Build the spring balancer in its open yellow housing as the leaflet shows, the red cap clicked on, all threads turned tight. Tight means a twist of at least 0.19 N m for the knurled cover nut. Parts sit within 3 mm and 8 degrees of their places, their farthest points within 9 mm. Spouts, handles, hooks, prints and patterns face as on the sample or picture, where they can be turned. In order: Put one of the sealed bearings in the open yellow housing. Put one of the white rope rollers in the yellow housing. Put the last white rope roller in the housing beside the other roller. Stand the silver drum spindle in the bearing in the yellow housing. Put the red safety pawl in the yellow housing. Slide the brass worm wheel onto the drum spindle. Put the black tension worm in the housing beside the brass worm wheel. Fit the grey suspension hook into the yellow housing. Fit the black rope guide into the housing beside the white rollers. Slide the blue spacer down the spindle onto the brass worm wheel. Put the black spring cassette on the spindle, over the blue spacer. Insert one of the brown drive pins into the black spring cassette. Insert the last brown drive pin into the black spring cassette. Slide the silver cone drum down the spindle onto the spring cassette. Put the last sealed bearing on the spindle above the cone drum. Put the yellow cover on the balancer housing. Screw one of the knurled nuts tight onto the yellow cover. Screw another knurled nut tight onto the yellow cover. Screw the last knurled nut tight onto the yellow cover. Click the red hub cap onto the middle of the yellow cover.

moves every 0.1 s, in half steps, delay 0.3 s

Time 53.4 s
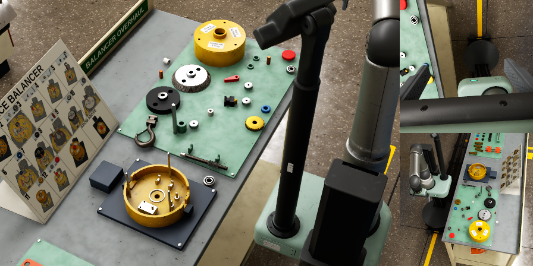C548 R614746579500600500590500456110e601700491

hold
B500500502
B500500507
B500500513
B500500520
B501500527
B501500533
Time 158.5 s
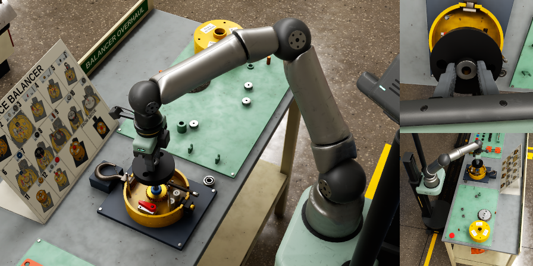C548 R470789482500600500529500596031e552717517

R503522499
R503534499
R500544500
R500546500
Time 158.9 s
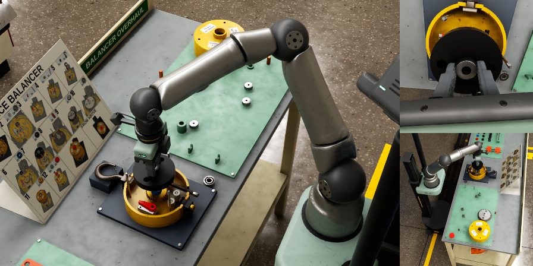C548 R470795482500600501529499596031e551719518

R501542498
R500528500
R502514501
R502504501
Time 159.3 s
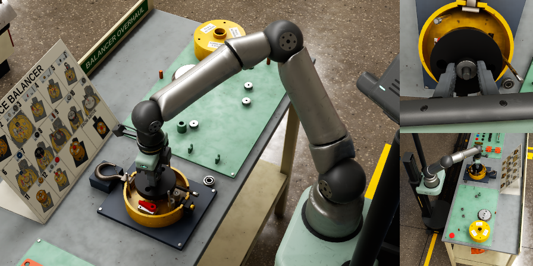C548 R470805482500600500529500596031e549721520

hold
R500498500
hold
R500494500
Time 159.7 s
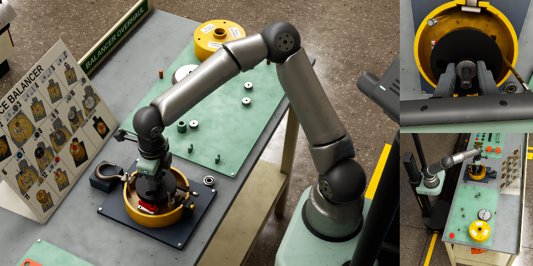C548 R470809482500600500529500596031e547722521

hold
hold
hold
R500500500500500500510
R500500500500500500509
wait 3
R500486500
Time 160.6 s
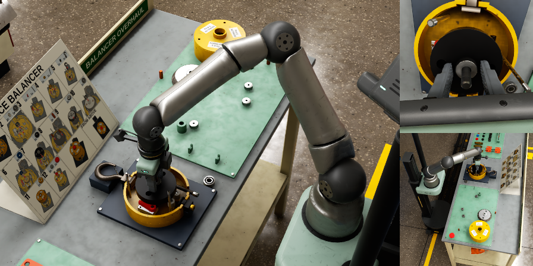C548 R470809482500600500529500596040e547723521

R500468500
R502442505
R500422516
R499432543499498502500
R499462572501498503500
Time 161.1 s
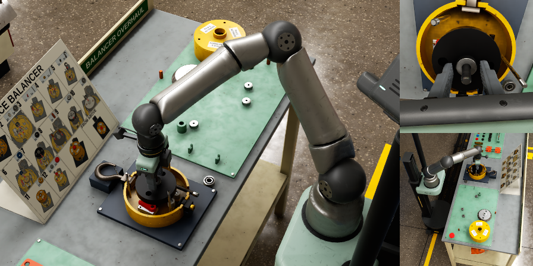C548 R470805482500600501529499596040e548722520

R497492601500498504500
R496514616502498505500
R498524626503498504500
R496524625503498504500
